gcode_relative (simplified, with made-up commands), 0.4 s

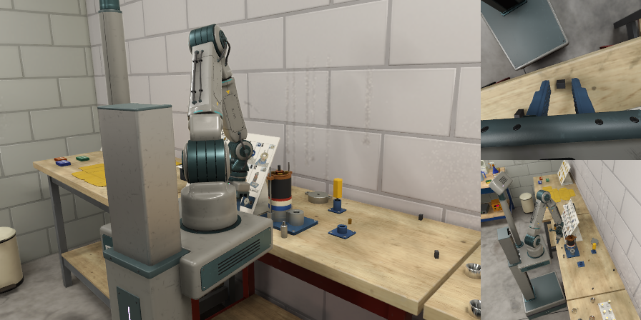R 310 133 29, -17 6 -98, 37 93 -1, 30. Base. Camera -626 -652 500, 76 61 -22, 62 -79 -3

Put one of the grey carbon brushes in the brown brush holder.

G91 G1 X0.1 Y-0.1 Z-4.0
